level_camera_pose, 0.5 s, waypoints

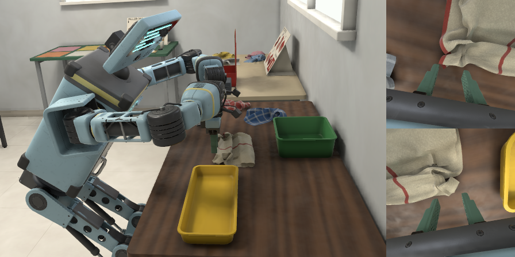R 43 583 1342, 0 100 1, -11 1 -99, 42. L 63 584 1559, 0 100 0, -13 1 -99, 44. Base. Camera 645, -2 35 93, 100 6 0
R511646586500600501489501401042 L516646640500600500487501401044 B500500500

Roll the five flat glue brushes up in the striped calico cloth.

R511657584499600501489501401042 L515657643500600501487501401044
